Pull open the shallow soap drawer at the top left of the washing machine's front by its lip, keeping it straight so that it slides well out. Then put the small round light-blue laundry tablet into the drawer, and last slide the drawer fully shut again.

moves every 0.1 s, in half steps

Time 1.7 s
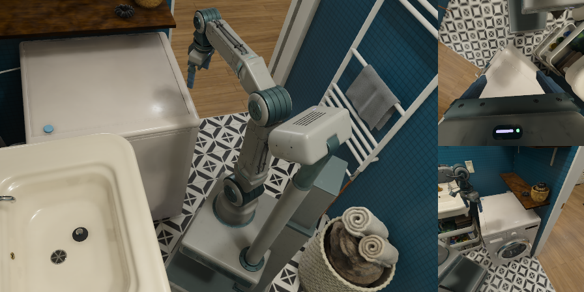C552 R521731497500600500458500409110e567678421

R502500498
R506506502498502502500
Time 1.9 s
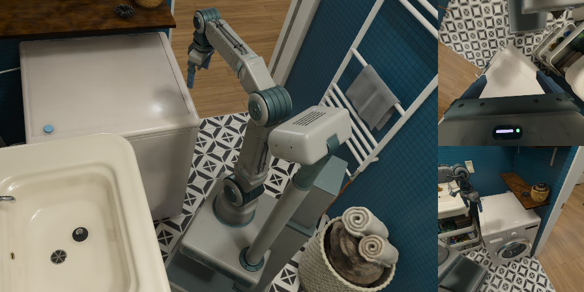C552 R521731497500600500458500409110e567678421

R512518510494504508500
R522532522488506514500
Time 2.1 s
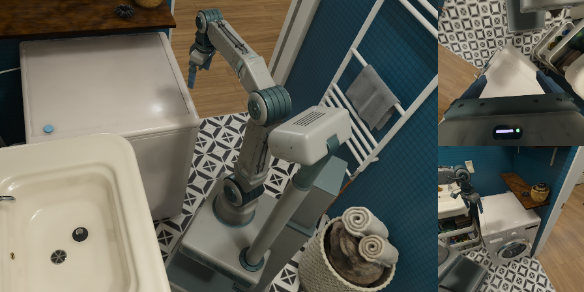C552 R522733498497600497456496410110e567678422

R532546530482510520500
R536558536478512524500
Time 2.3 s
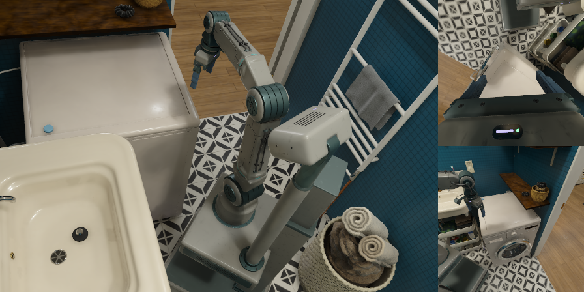C552 R525738502489599491454487412110e566678424

R538564538476514526500
R536566540476514526500
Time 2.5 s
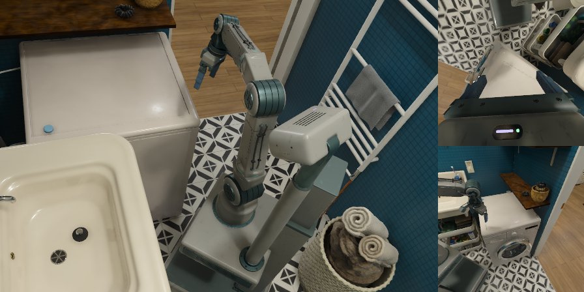C552 R529744506480596483451475416110e565679429

R534568538476514528500
R532570536476514528500
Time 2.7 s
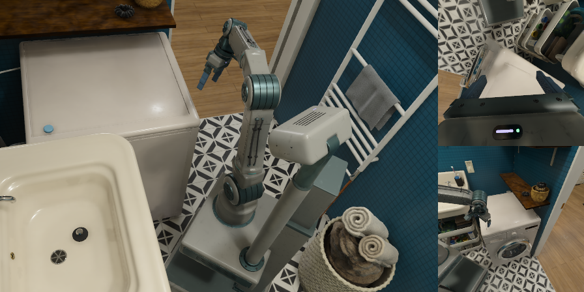C552 R532751510469592476450463421110e563680436

R530570534476516528500
R528570532476516526500
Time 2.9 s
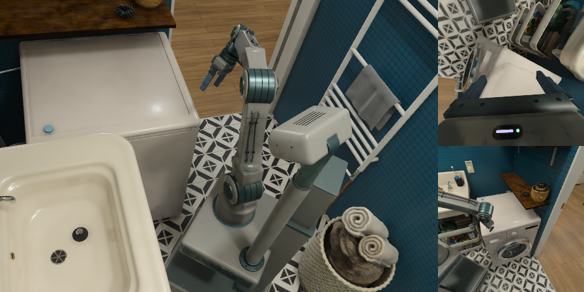C552 R535758513459586470450452428110e562682443

R526572530476514528494
R522574528476514528500
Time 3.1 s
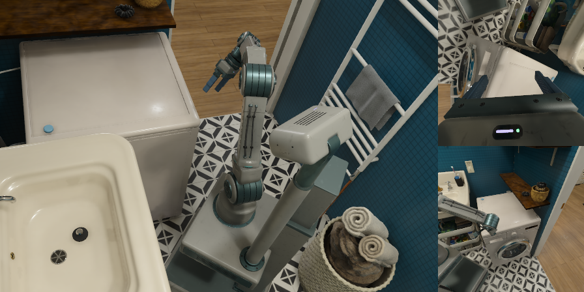C552 R538765517450579465452441435104e562686452

R518576528476514528493
R514576524476514526500
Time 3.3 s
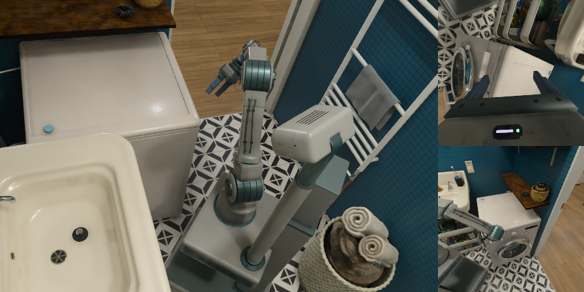C552 R540773520440570461456431443097e562690461

R510576520476514526492
R506576518476514526500
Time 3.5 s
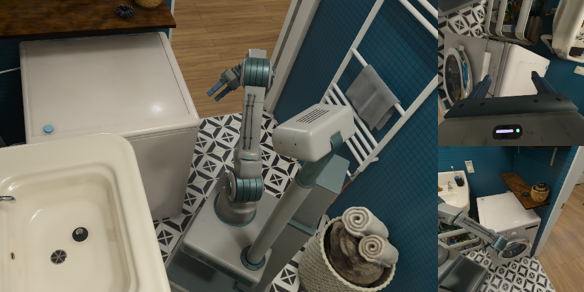C552 R541781522433561459460423451089e564695470

R508578518476514526492
R508582520476514528500
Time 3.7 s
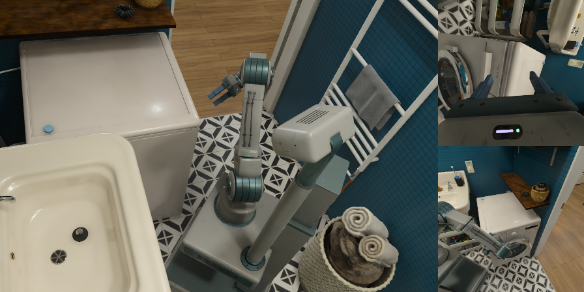C552 R541786524427554457463417458081e566702479

R506584518476516528493
R504584516474516528500
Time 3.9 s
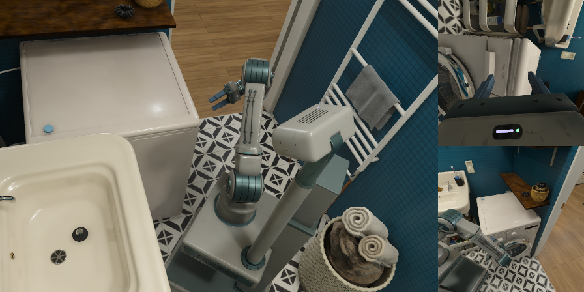C552 R542797526419539458472409470074e569710487

R500584514476514526492
R500588512476514526500
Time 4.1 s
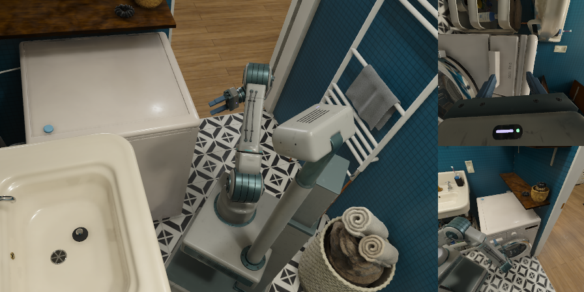C552 R542805528413528458479405479066e572720494

R498588512476514526494e558616560
R498586510476514526500e572616548
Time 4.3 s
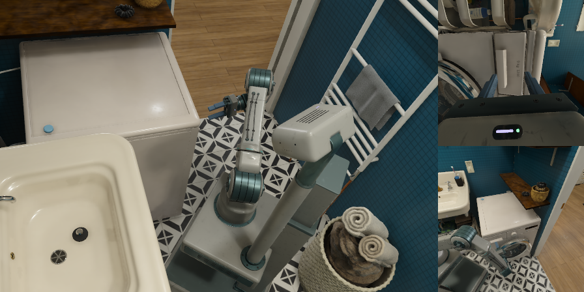C552 R542812529410519460486402486060e577730500

R498576510478514524500e572610536
R498560508484512518500e556590524
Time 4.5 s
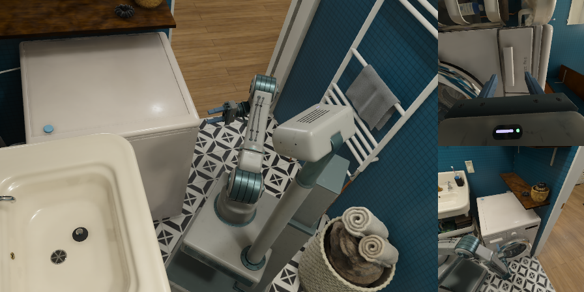C552 R542821531407505464496400496060e584741504

R498542504488508512500e538570516
R500524500494504506500e524544508
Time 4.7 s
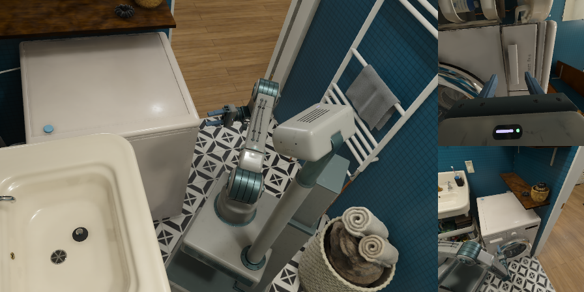C552 R542825531406501466499400500060e589747505

R500512498498502502497
R500504498500500500497
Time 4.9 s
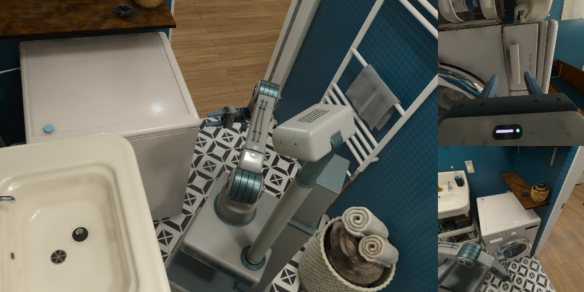C552 R542825531406500466500400500057e590749505

R500500498500500500500
hold
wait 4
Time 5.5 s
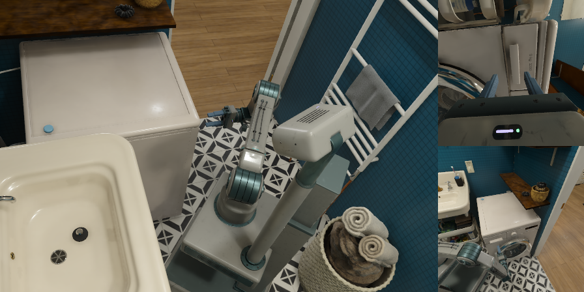C552 R542825531406500466500400500057e590749505

R498502498
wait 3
R486496492
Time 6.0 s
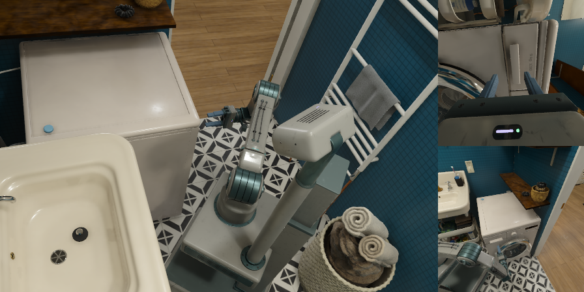C552 R542826531406500466500400500057e590749505

R472492484
R456486478
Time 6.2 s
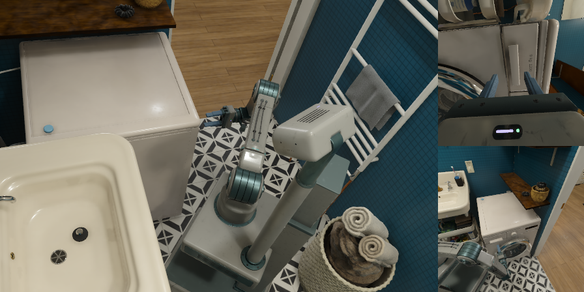C552 R539825530406500466500400500057e589748505

R448486476500500500496
R446488478
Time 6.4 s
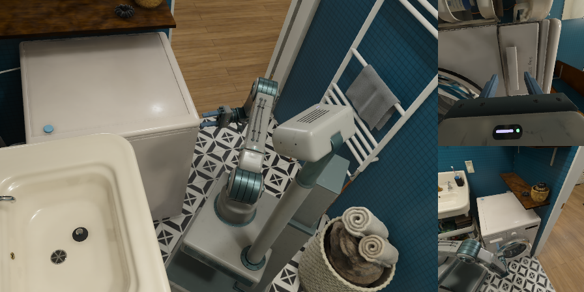C552 R534823528406500467500400500055e586745505

R452496480500500500495
R460498484
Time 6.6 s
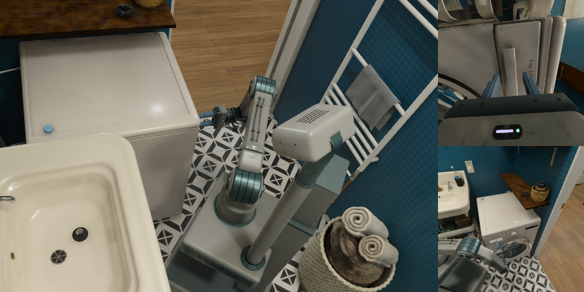C552 R529822526406500466500400500050e584743505

R468500488
R482500492
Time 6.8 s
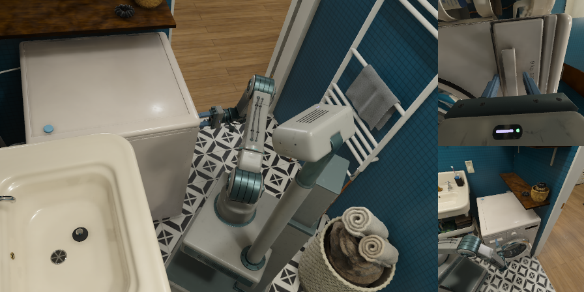C552 R526822525406500466500400500050e582743505

hold
hold
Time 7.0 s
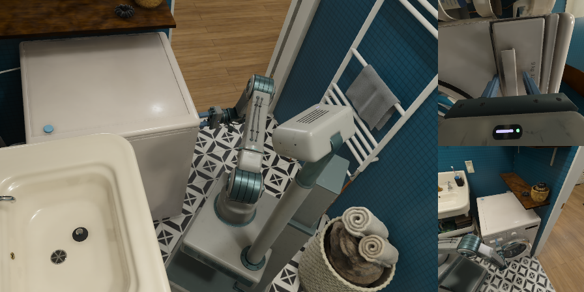C552 R525822525406500466500400500050e582743505

R500502498500500500460
R498502498500500500460
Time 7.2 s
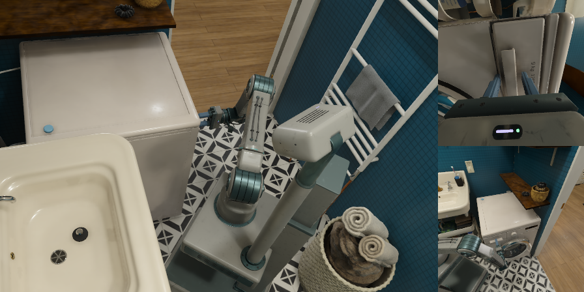C552 R525822525406500466500400500030e582743505

R498502498500500500470
hold
hold
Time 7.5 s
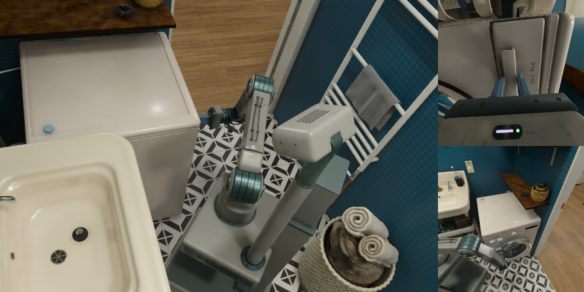C552 R525822525406500466500400500024e582743505

hold
R512502502
R526502506
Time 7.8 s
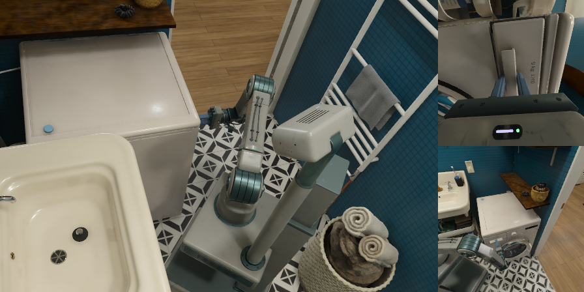C552 R525822525406500466500400500024e582743505

R548502516
R564502520
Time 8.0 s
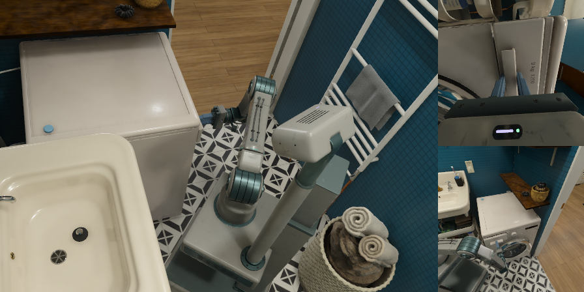C552 R529822526406500466500400500024e584744505

R580502526
R588502530500500498500e554530498
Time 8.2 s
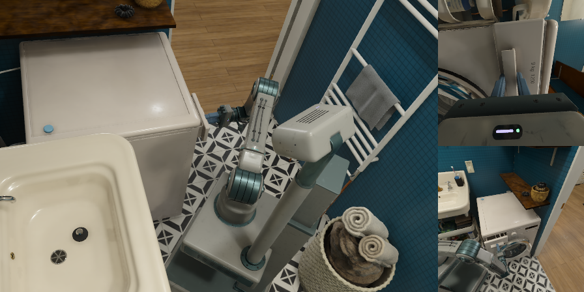C552 R539822530406499466501400500024e588745505

R594502532e570536494
R594502532e582540488
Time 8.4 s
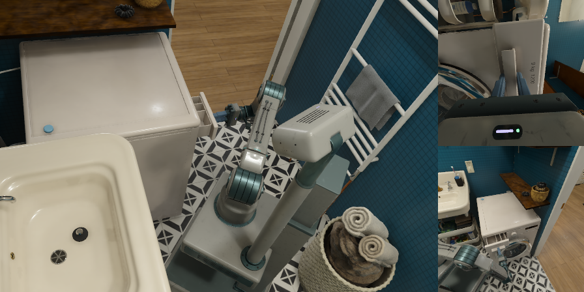C552 R545822532406499465501400500024e594748504

R594502530e578542486
R588502528e574546484
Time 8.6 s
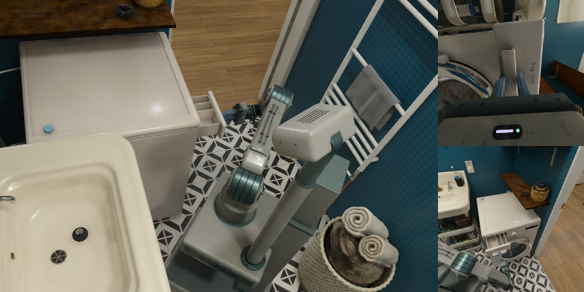C552 R557822536406500465501400500024e602751502

R570502522e562544486
R550502514e552538486
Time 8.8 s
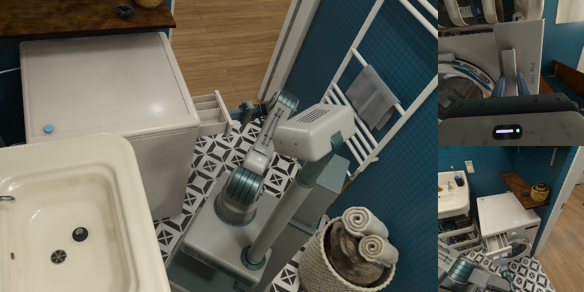C552 R564822539406500465500400500024e608755501

R526502506
hold
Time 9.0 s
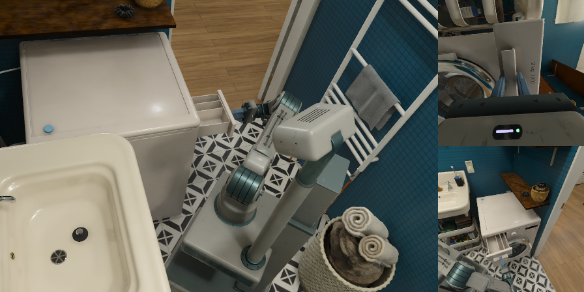C552 R566822539406500465500400500024e612757499

hold
hold
R500502496500502498528
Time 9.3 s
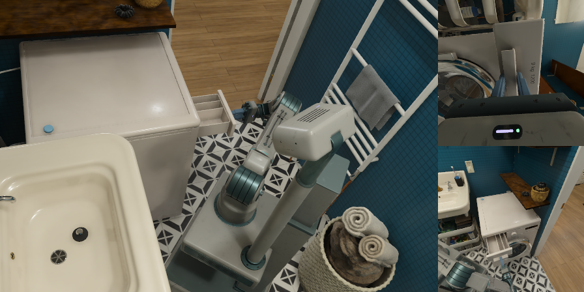C552 R566822539406500465500400500024e612757499

hold
hold
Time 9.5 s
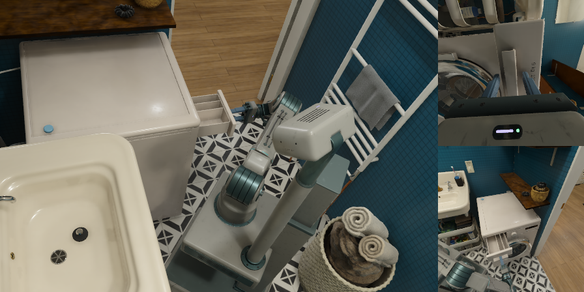C552 R566822539406500465500400500052e612757499

hold
R506500502
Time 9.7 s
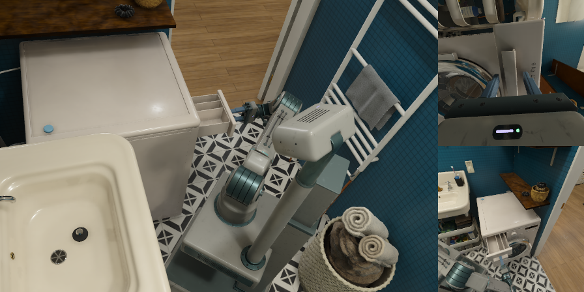C552 R566822539406500466500400500052e612756499

R524498508
R540490514502500494500e526524492
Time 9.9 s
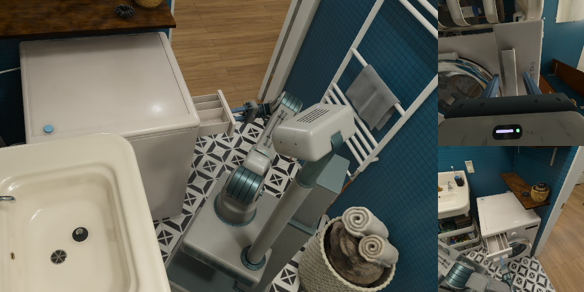C552 R567822540406500466500400500052e612757499

R546474516506500486500e524496486
R536454512510500474500e510452484
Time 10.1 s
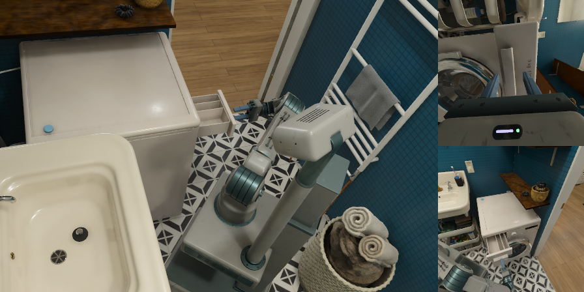C552 R573820542406505466496400498052e615756497

R514442504512500466500
R498438496514500462500
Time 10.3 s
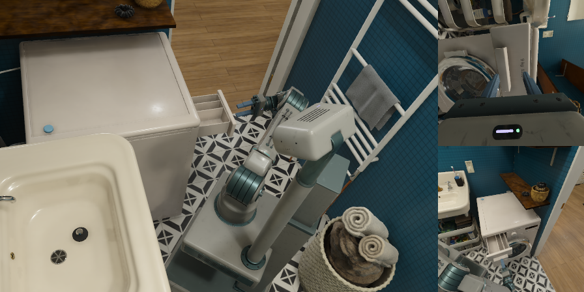C552 R575815543407517466484401495052e615747495

R492436494516500460500
R490436494518498460500
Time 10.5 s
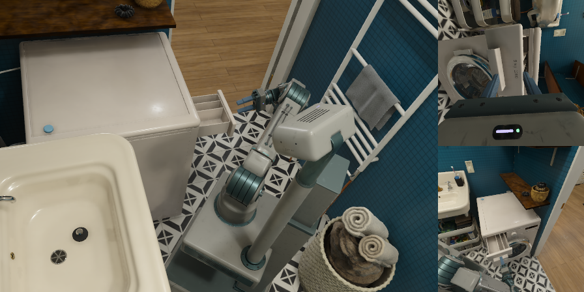C552 R574808542411531468471405490052e611735492

R484436492518496462500
R472438486520492464500
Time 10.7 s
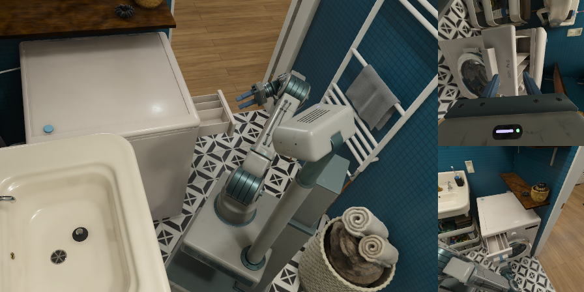C552 R573802542416545469459411483052e606724488

R458438480524488468500
R442442474526484472500
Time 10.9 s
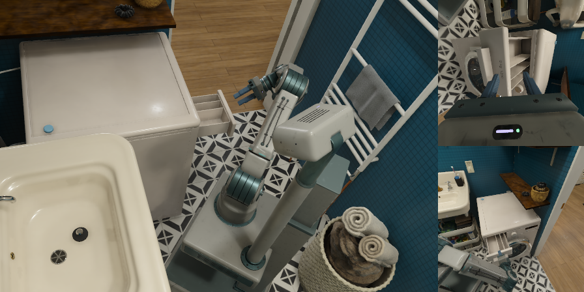C552 R569796540423557470449418475052e600713483

R428448468528480478500
R418454462528476482500
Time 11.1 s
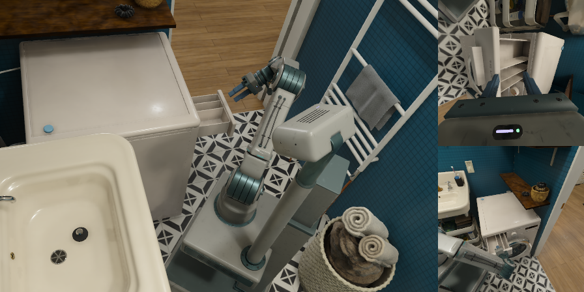C552 R562790537430566471445425464052e593705478

R414458460528472484500
R410460460528472486500
